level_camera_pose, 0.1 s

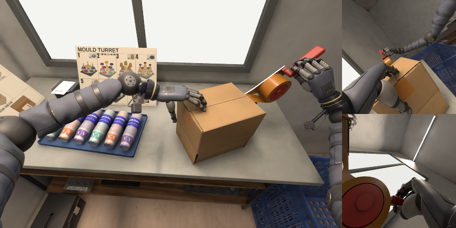R 451 311 530, -34 -1 94, -49 -85 -18, 17, tips 12 27 125, 21 58 124, 4 61 125, -13 63 122, -27 64 109. L 62 402 392, 49 87 -2, -87 49 -6, 96, tips 15 10 124, 21 -100 125, 4 -104 125, -13 -105 121, -28 -102 103. Base. Head 4 46. Camera 1392, 0 72 70, 100 0 0
R613578382466499594451415482017t500500500i500500500m500500500r500500500l500500500 L515601348549587498413549494096t500500500i500500500m500500500r500500500l500500500 B500500500 E500500

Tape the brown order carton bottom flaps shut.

R613579383466499594453414482002t514535486i500495498m500496498r501493499l498495499 L515603348546589497411546494083i500511502m500505502l500499500
